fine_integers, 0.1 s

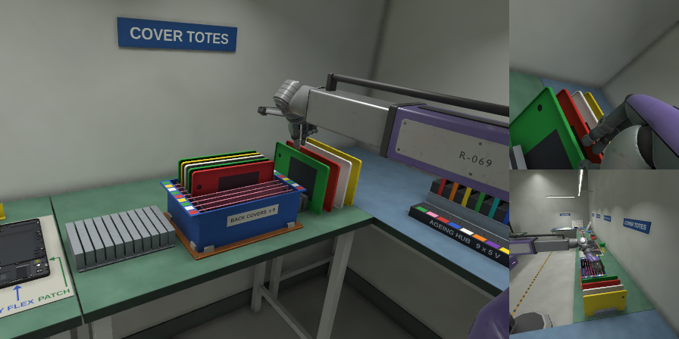R 806 -129 210, 5 -26 -96, 54 -81 25, 14, tips 14 33 122, 24 62 123, 7 62 123, -8 31 78, -18 32 70. Base. Camera 51 597 539, 74 -55 -38, -57 -82 9
80565,-12876,20982,27531,8159,-320,1383,1436,3343,12214,2414,6230,12282,671,6223,12331,-833,3130,7777,-1838,3233,6999,0,0,0

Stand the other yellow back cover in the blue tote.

81092,-19637,20973,28377,4648,-994,1373,1450,3337,12211,2417,6231,12343,673,6229,12329,-835,3056,7684,-1806,3277,7053,1,-16,-5
